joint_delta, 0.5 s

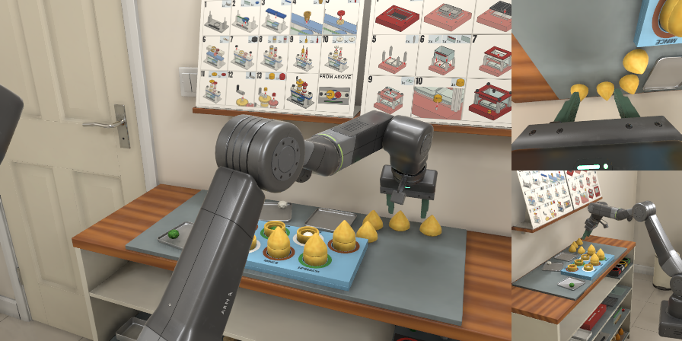R joints 30 47 42 9 65 -20, 686 -393 920, 45 -9 -89, 20 98 1, 60. Torso joints 266. Base. Camera -307 -278 1385, 91 22 -35, 22 -98 -4

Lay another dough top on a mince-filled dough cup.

R536569440556421443500 B500500500
